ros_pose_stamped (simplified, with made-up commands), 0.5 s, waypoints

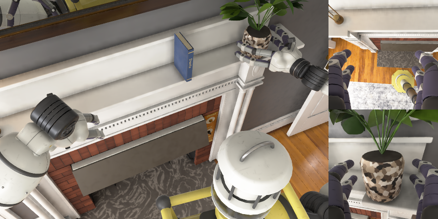R 789 -414 1381, 94 32 -9, 32 -95 0, 189, tips 29 -108 235, 29 107 235, -29 107 235, -29 -107 235. L 426 497 1427, 43 16 -89, 19 -98 -8, 202, tips 29 116 235, 29 -117 234, -29 -117 234, -29 117 234. Camera -189 274 2287, 60 -13 -79, -24 -97 -2
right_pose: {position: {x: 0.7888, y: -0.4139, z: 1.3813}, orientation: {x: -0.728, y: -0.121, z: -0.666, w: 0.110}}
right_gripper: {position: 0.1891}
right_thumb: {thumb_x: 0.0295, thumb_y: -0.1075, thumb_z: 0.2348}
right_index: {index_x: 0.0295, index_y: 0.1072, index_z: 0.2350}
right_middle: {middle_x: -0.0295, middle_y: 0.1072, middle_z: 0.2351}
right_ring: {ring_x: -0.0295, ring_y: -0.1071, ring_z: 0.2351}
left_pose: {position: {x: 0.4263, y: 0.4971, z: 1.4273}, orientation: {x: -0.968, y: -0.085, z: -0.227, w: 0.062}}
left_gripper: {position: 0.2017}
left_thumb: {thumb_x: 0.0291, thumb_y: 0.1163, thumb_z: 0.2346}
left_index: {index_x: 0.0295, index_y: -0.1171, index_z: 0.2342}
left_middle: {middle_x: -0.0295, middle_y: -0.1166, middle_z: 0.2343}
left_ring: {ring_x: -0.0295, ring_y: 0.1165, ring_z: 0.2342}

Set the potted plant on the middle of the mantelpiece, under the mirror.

right_pose: {position: {x: 0.7886, y: -0.4141, z: 1.3812}, orientation: {x: -0.728, y: -0.120, z: -0.666, w: 0.110}}
right_gripper: {position: 0.1565}
right_thumb: {thumb_x: 0.0295, thumb_y: -0.0939, thumb_z: 0.2349}
right_index: {index_x: 0.0295, index_y: 0.0860, index_z: 0.2350}
right_middle: {middle_x: -0.0295, middle_y: 0.0860, middle_z: 0.2350}
right_ring: {ring_x: -0.0295, ring_y: -0.0860, ring_z: 0.2350}
left_pose: {position: {x: 0.4262, y: 0.4971, z: 1.4273}, orientation: {x: -0.968, y: -0.085, z: -0.226, w: 0.062}}
left_index: {index_x: 0.0295, index_y: -0.1170, index_z: 0.2342}
left_middle: {middle_x: -0.0295, middle_y: -0.1165, middle_z: 0.2344}
left_ring: {ring_x: -0.0295, ring_y: 0.1163, ring_z: 0.2342}
